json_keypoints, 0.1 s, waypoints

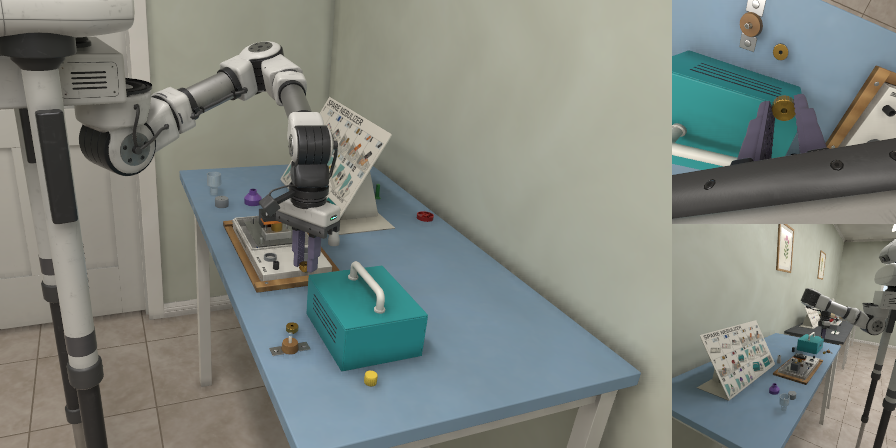R 499 -266 980, 1 0 -100, -37 93 -1, 22. Base. Camera 13 -1093 1490, 50 76 -41, 85 -52 7
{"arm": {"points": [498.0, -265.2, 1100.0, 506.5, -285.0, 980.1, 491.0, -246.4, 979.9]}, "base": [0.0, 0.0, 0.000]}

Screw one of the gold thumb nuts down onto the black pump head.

{"arm": {"points": [528.4, -194.0, 1105.4, 535.2, -201.7, 985.4, 522.4, -186.2, 985.4]}, "base": [-0.2, 0.0, 0.000]}
